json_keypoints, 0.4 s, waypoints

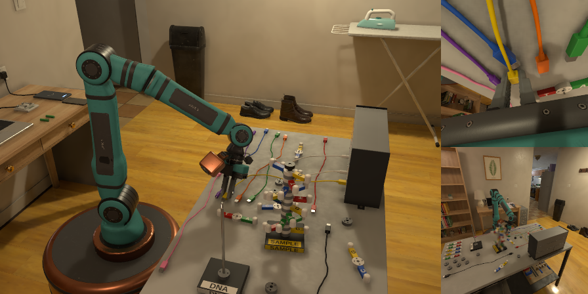R 526 14 17, -11 -43 -90, 97 -24 0, 15. Base. Camera 917 -1151 897, -29 82 -49, 95 32 -2
{"arm": {"points": [539.1, 65.0, 124.4, 509.5, 17.7, 16.8, 543.2, 9.5, 16.7]}, "base": [0.0, 0.0, 0.000]}

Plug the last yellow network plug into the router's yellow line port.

{"arm": {"points": [556.8, 71.9, 196.6, 546.0, 18.9, 89.0, 566.0, 18.8, 88.9]}, "base": [-0.1, 0.0, 0.000]}
